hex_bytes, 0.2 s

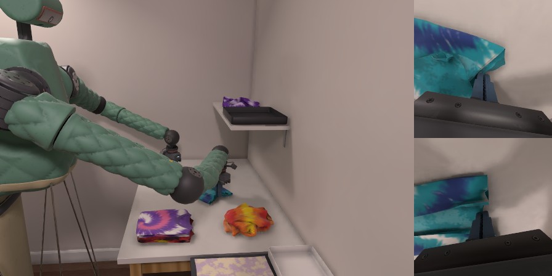R 70 669 1338, -1 100 0, 67 0 -74, 3. L -191 669 1617, 0 100 0, -68 0 74, 3. Base. Camera 1472, 1 27 96, 100 -2 0

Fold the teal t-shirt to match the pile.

8048027FF7F58077E6FFF8197FC7FF8018027F2F28800800800
